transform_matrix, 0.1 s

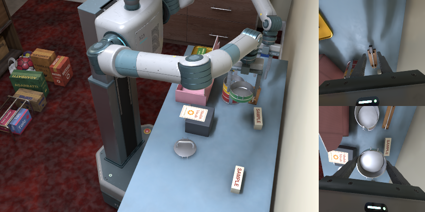R 549 59 206, 1 -5 -100, 96 27 0, 99. L 541 343 72, 7 -36 -93, 98 19 0, 40. Base. Camera 903 -1087 1325, -39 57 -72, 85 53 -4
right matrix: -0.274 0.962 0.013 0.549 0.960 0.274 -0.052 0.059 -0.054 -0.002 -0.999 0.206; gripper: 0.099
left matrix: -0.176 0.982 0.068 0.541 0.915 0.189 -0.356 0.343 -0.362 0.000 -0.932 0.072; gripper: 0.040
base: 0.000 0.000 0.000

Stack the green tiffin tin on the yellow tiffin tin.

right matrix: -0.282 0.959 0.021 0.514 0.957 0.283 -0.068 0.117 -0.072 0.001 -0.997 0.227; gripper: 0.089
left matrix: -0.176 0.982 0.069 0.541 0.915 0.189 -0.355 0.343 -0.362 0.000 -0.932 0.072
